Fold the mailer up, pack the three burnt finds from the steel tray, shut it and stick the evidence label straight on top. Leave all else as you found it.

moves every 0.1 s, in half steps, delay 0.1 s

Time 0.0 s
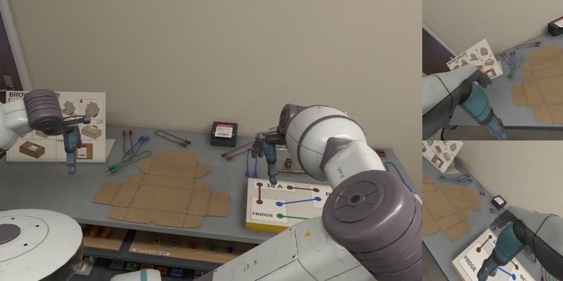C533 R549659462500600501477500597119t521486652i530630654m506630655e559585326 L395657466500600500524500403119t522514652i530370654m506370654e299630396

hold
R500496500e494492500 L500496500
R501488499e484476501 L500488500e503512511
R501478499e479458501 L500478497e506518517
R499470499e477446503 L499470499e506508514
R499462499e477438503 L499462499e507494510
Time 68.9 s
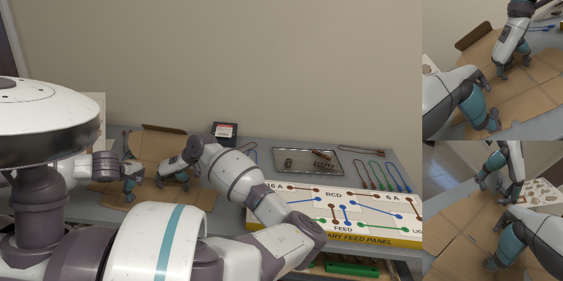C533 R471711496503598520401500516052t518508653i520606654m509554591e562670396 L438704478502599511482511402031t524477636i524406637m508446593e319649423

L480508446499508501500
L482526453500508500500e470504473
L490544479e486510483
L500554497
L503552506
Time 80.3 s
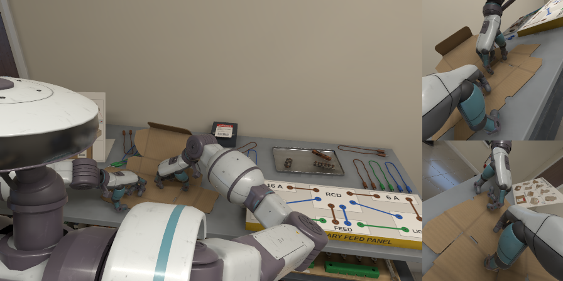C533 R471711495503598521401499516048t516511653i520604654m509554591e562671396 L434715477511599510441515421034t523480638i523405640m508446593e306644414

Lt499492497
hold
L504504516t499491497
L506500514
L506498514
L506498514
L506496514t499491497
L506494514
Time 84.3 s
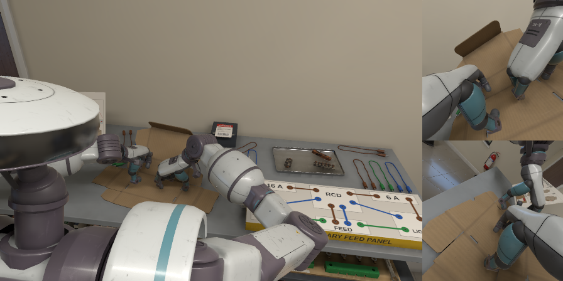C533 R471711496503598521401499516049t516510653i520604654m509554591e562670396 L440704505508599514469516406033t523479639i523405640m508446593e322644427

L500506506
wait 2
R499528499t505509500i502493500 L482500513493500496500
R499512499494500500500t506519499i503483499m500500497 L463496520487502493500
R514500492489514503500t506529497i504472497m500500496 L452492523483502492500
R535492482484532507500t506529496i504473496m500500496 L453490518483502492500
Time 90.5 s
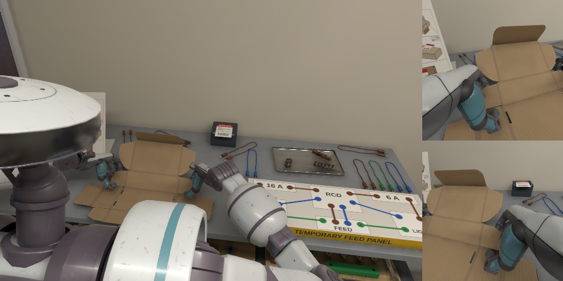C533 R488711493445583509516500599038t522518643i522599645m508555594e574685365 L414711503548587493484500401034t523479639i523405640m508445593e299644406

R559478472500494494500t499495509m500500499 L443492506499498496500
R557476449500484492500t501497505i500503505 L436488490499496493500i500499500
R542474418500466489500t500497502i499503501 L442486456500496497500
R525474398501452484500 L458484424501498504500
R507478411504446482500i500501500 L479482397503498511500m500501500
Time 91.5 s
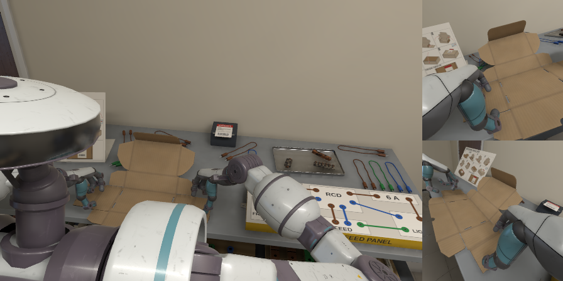C533 R497703468472596490451495587049t522511653i521605654m508555593e591667357 L407706469531595505488509401033t523479639i524405640m508446593e285638388

R467494504514446477500 L576508426520488531500e569574566
R466492506516446479500 L568510443517482525500
R460496509517450480500 L565514455514478523500
R455502511517458483500 L561516462513478521500
R448508516516464487500 L540510477508486514500
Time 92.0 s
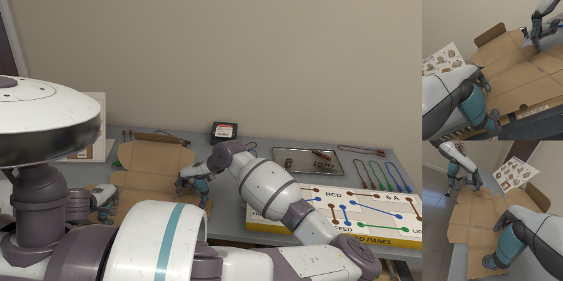C533 R489702470496600497415498553049t522511653i521605654m508555593e584666372 L424708453505597524499524403033t523479639i524405640m508446593e303658403

R443510517517468491500
R438510517517470494500 L501502499
R436512518517472494500
R438514520518472493500
R443512517517474494500e468506535
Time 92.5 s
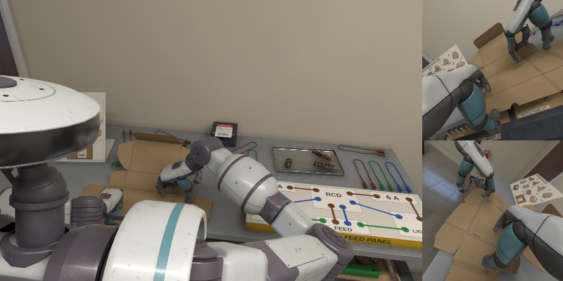C533 R472705476503599514403500523049t522511653i521605654m508555593e572670386 L427709451500596526501526404033t523479639i524405640m508446593e312665408

R466506511511484497500
hold
hold
hold
L500500500
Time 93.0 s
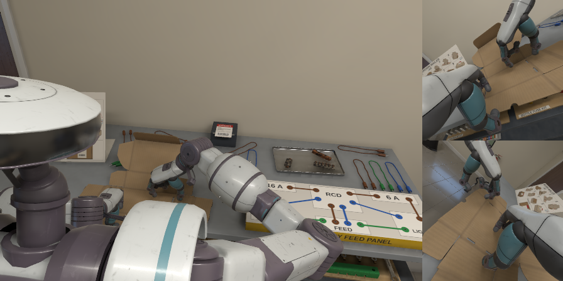C533 R467706478503598519401500516049t522511653i521605654m508555593e570670388 L428709451500596526501526404033t523479639i524405640m508446593e312665408

Le500494506
hold
hold
R497512514500502500500 L493516499504500501500
R494526525500504500500 L486532497510500501500
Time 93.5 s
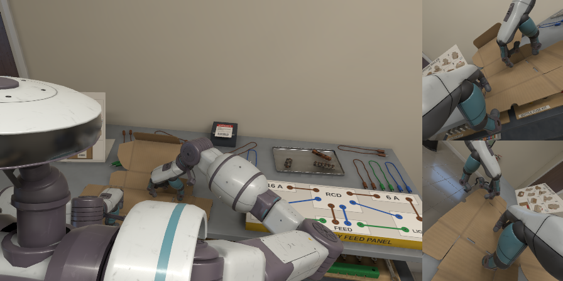C533 R467707479503598519401500517049t522511653i521605654m508555593e569671389 L427710452500596527501528404033t523479639i524405640m508446593e312665408

R493534521 L487542499510498501500
R497530511 L494536506508498500500
R500530503 L501528513506500500500
R503534500 L504518518e503498503
R504536501 L503508523
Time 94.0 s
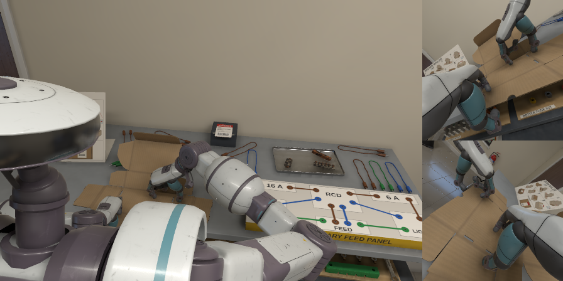C533 R466711481504598519402500518049t521510653i521605654m508555593e567673390 L426718453499594534502534406033t523479639i524405640m508446593e312668405

Rt501501501 L503502525
Ri501501501 L503494520497500500500
L503484514492502500500
R504536504i502501501 L504476513483506500500
L506472517477510500500t501500499
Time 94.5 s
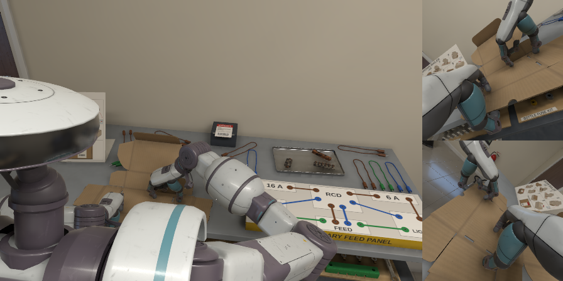C533 R466711481504598520402500519049t520510653i520605655m508555593e567673389 L426716456499595530501530405034t523480639i524405640m508446593e312666407

L507468527476516501500t501499499
Rt502501501i502502500 L510464533476520501500e490448524
L513460541480518500500e494450525
L513462547487512499500t500497498e500460523
L510468552496506499500
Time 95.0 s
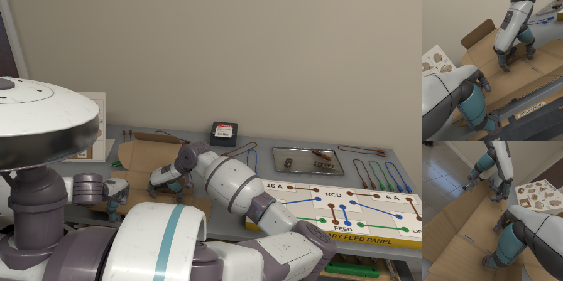C533 R466711481504598520402501519049t521511653i521605654m508555593e567673390 L428708462501599512486512402035t523481639i524405640m508446593e310656412

L510476555501502499500
Ri503502501 L510486558507500499500t500497499
L510494561513500499500
Rt502500500 L509506557513500499500
L506514548510500499500e508504506
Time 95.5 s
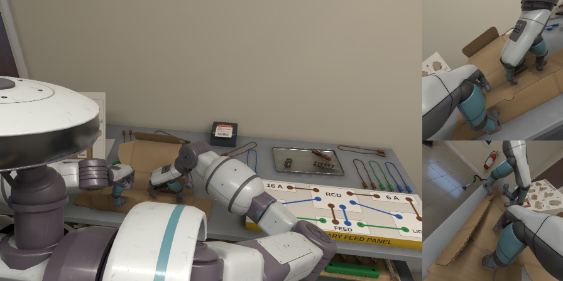C533 R466711482504598520402500519049t521511654i521605655m508555593e567672390 L431703476502598518484518403034t523480638i524405640m508446593e313654415

L503512531
hold
Ri502502500
Rt501499500 L501504507
L500504503t499500503i499498503
L494504486492500500500t497505510i498496508
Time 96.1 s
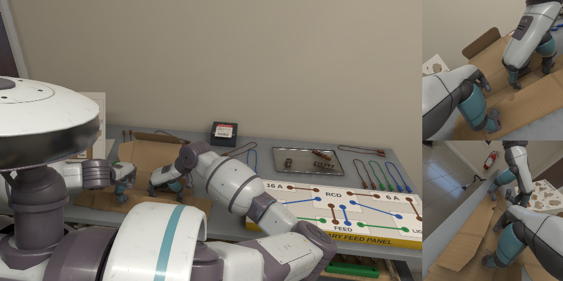C533 R466711482504598520402500519049t521511653i521605655m508555593e567673390 L431704479503598521484521403033t524479638i524405640m508446593e313654416

L487504467486502503500t497506513i498492513
L479506462490502501500t494506511i499495510
L469508463494500500500t497505506i500492505
Rt501499501 L463512472496500499500t501508503i500490502e460486469
L462512482494500494500t503511501i500487501e456482465
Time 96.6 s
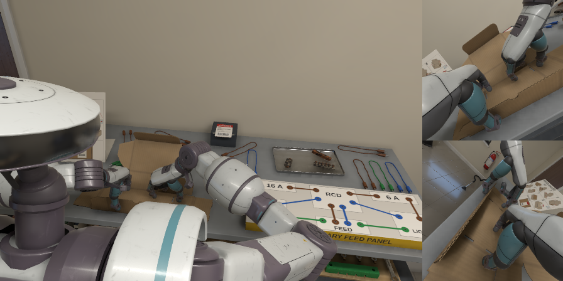C533 R466711482504598520402500519049t522511653i521605654m508555593e567673390 L427704471502599514484514402047t518488652i521395654m508446593e308652412

L465512493491502483500t503515500i500488500e450480453
L469508503489502475500t501513500i500491500e445476448
L470506507484502470500
L472508509484502467500i500499500
L470508510484502467500
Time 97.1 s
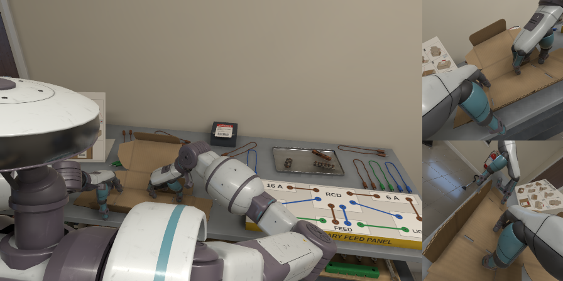C533 R466711482504598520402500519049t522511653i522605654m508555593e567673390 L418706467521598504485508402075t521507654i521376655m508446593e293645398

L469508509484504467500
L470508510486504466500
L469510511487502467500
Rt501499500 L462512516490500467500
L459516518491500466500
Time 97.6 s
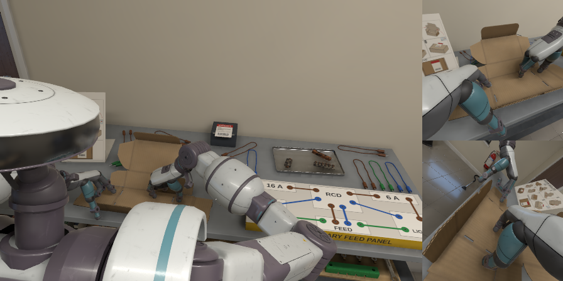C533 R466711482504598520402500519049t522511653i522605654m508555593e567673390 L411707468548587492483500401075t521507654i521377655m508446593e284639385

L460518523493500465500
Ri501503501 L466514528496500467500e489480486
L482508541497500480500e501488510
Rt501499500 L499502552e513500527
L514500554e520510534
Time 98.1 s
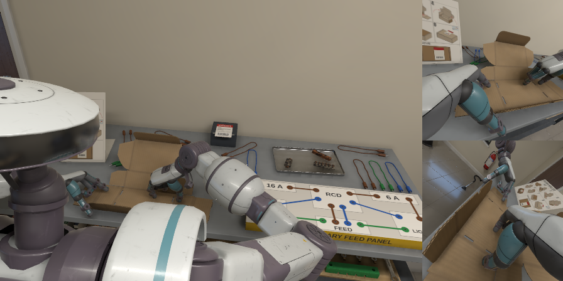C533 R466711482504598520402500519049t521510653i521605655m508555593e567673390 L404709474568572489483500401075t521507654i521377655m508446593e281635383

L523494551t500500499e520510534
L534492531500498500500
L547492513
L552496501t501500500
Ri502504500 L554500497
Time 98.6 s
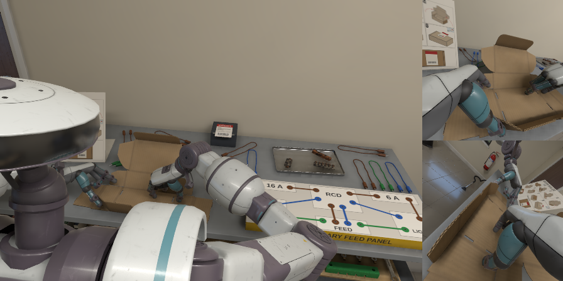C533 R466711482503598520402500519049t521510653i521605655m508555593e567673389 L411706482568572489483500401076t520508653i521377655m508446593e286639391

L535506499t504498501
L511508503
L473510510t509495502
Ri502505500 L441510514t509494502
Rt502500501i502505500 L418508517t506495502
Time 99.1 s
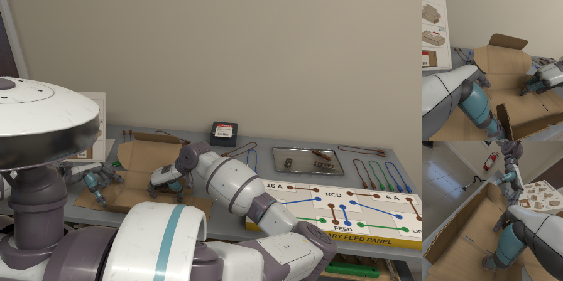C533 R466711482503598520402499519049t521510653i522605655m508555593e567673389 L413706482568572488483500401076t522508653i521377655m508446593e287639391

L415510520t500499501
Ri501504500 L428512530t497501500
L449510542e499492501
Rt503499501i501505500 L480508562t498501499e516504527
L506506576
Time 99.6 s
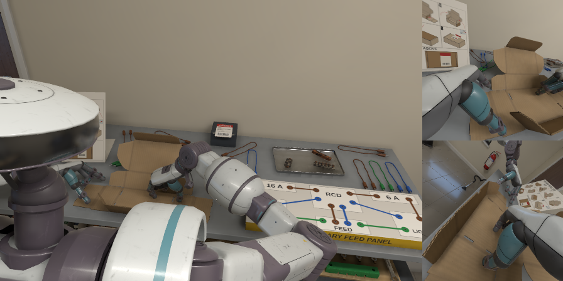C533 R466711482504598520402500519049t521510653i522605655m508555593e567673390 L395708489569572489484500401074t522506654i521377655m508446593e284636389

L527506564
L540506540
Rt504499500 L547506513
L545508491
L530508473
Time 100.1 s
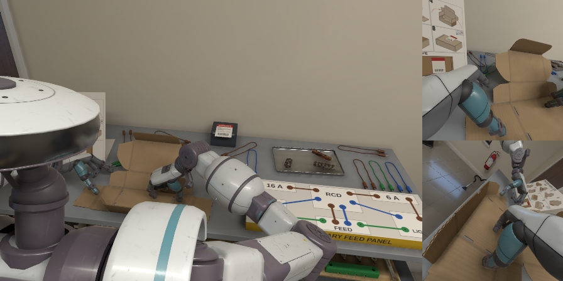C533 R466711482504598520402501519049t521511654i522605654m508555593e567672390 L403708500568572489484500401075t521507653i521377655m508446593e290639397

L510506459
Ri500505500 L499502451
L501502445
L513500450i500505501
L527494465t503503500e494494492
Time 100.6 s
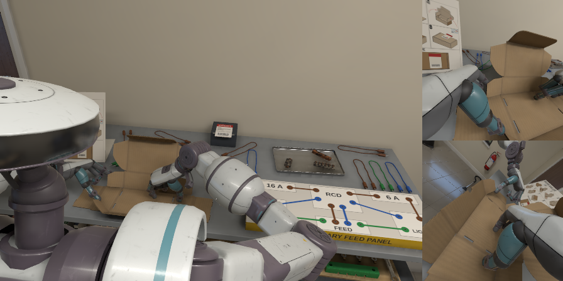C533 R466711481503598520402500518050t520510653i522605654m508555593e567673390 L406708487568572490484501401073t519504653i521376654m508446593e286637391

L544494479t503504500
L555496490t503505500i501501501
L559506491t502505499
Rt505500500 L562512491t501505499
Ri499505500 L565518491t499500500i503505502m500500499
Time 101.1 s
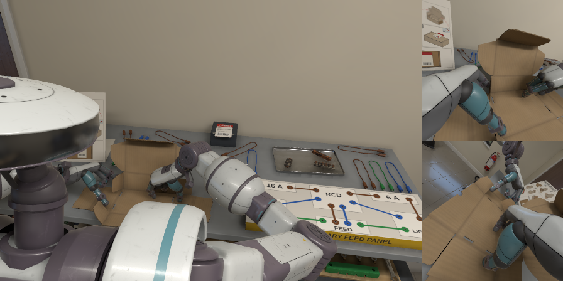C533 R466711482504598520402500518051t521509653i521605654m508555593e567672390 L417706482568572490485501401078t523508653i518373653m508446593e289642393

Rt503503500 L569522490t499492502i504513504m500500497
Rt502507501 L564520487t499483503i504524506m500501496
Rt501510501i501508501 L551518486t500475503i505536507m500500496
Rt500507501i501505501 Lt500474501i505542507m500500496
Rt499510501i501498501m500499499 Lm501500496
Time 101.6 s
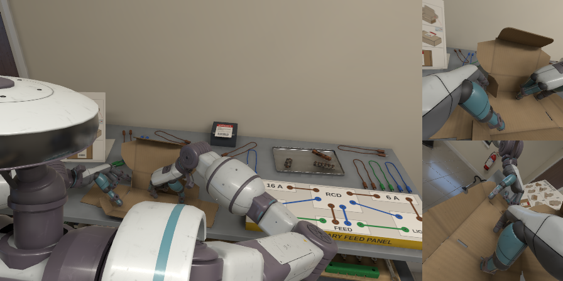C533 R467711482503598520402500518056t523503653i520603655m508555593e567672389 L426707482569572494489503401058t522488657i518374653m508446589e293650395

Rt500513501i502493500m501499496 L517514491t500523496i504499500m500500505
Rt499511500i501495499 L507514493t500529497i505495500
Rm500500496 L479512499i505494499e487460507
Rm500500497 L446504509i505501501
L422498516
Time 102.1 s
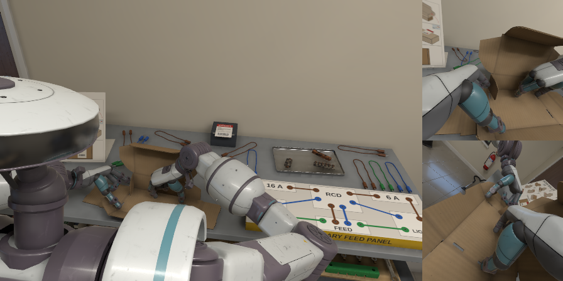C533 R467711481503598520402500519055t522503653i520603654m509554588e567673389 L423708481569572491486501401075t522506654i523375654m508446593e290644394

L412492520i499501500
Rm500500499 L414482518i498501500
L428472516t498501499i498501500
Rm500501498 L458480511
Lt500501500
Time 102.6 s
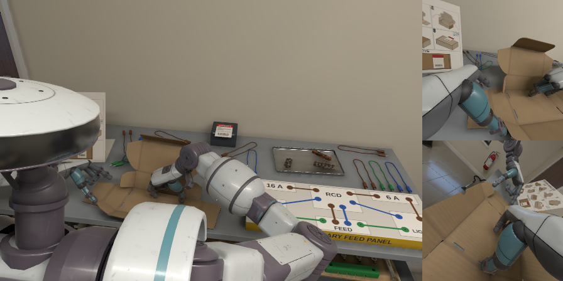C533 R466711482503598520402500519055t522503653i520603654m509554586e567673389 L402702484569572490484501401075t521507653i522377655m508446593e283632387

Rm500500498 L500506506
Rm500500498
Lt500499500
hold
Rm500500499
L503504492504502504500
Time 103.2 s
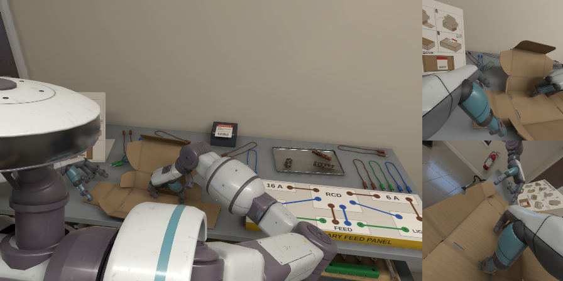C533 R466711482503598520402500519056t522503653i520603654m509555583e567673389 L401702484568572489484500401075t521507653i522377655m508446593e283632387

L507500470516504513500
L508494455525504517500
L511492446527506518500
L517496446527506518500
L527500450527504518500
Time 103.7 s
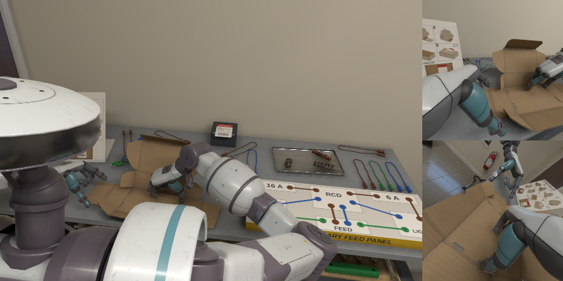C533 R466711482503598520402500519056t522503653i520603654m509555582e567673389 L402701475560580499480514403075t521507653i522377655m508446593e280632381

L544508453525500520500
L564516456524496521500
L576520463523492520500
L579520472521492518500
L571518483516494516500
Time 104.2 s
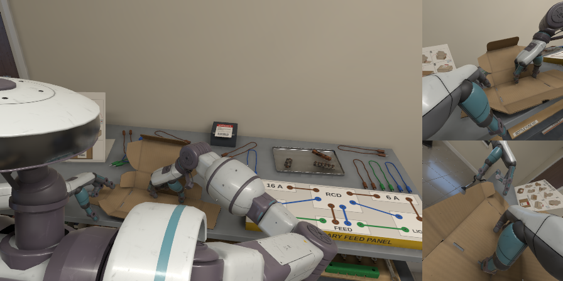C533 R466711482503598520402500519056t522503653i520603654m509555582e567673389 L415702462544588519477532408075t521507653i522377655m508446593e282645379

L557514500508496511500
L541506516501498507500
L525498531
L514490542494500503500
L510486547484500504500
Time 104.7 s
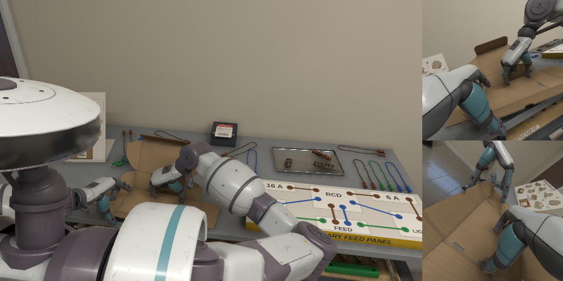C533 R466711482503598520402500519056t522503653i520603654m509555582e567673389 L428704464535589527477537410075t521507653i522377655m508446593e294658390

L511484551479500504500
L513486555475500506500e527472558
L511492551477500506500e527474552
L509496540484500504500t500498501e521482538
L506504520490500501500
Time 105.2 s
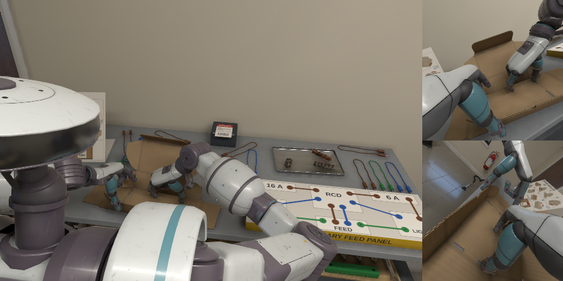C533 R466711482503598520402500519056t522503653i520603654m509555582e567673389 L431700474531594512476520405076t521508653i522377655m508446593e299653401

L499508501496500501500t500497501
L494514486
L489524472
L473530473497500494500t501498500
L446524489493502484500
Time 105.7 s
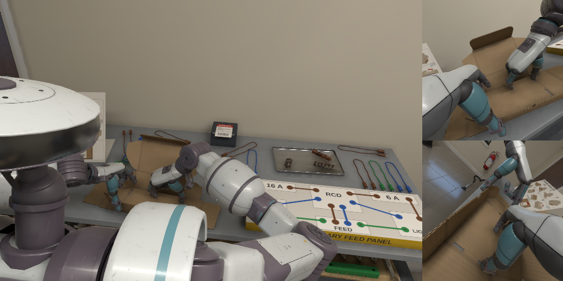C533 R466711482503598520402500519056t522503653i520603654m509555582e567673389 L430703471530595507475515404075t521507654i522377655m508446593e297653399

L422514504489504477500
L411506513486504472500
L418508520484504470500t500501500e448436445
L432510531480504472500t499501500
L446512537479502473500t499501500
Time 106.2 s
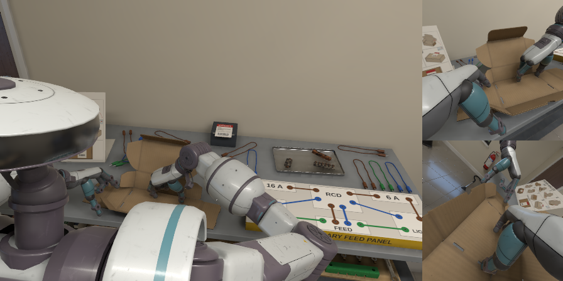C533 R466711482503598520402500519056t522503653i520603654m509555582e567673389 L411705471550586496475510404074t522506653i522377655m508446593e283639385

L458514537480502477500
L462514533482502479500
L475508525487500484500
L489506514
hold
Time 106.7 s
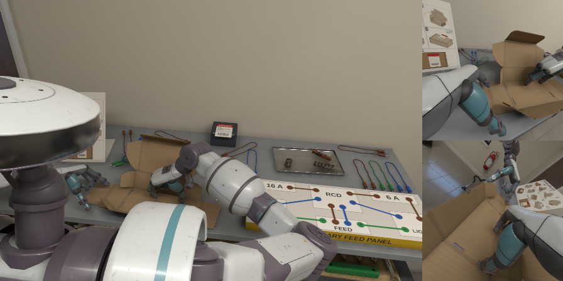C533 R466711482503598520402500519056t522503653i520603654m509555582e567673389 L402706478564575484475500403075t521507653i522377655m508446593e282636385

hold
hold
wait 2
L499502504
hold
hold
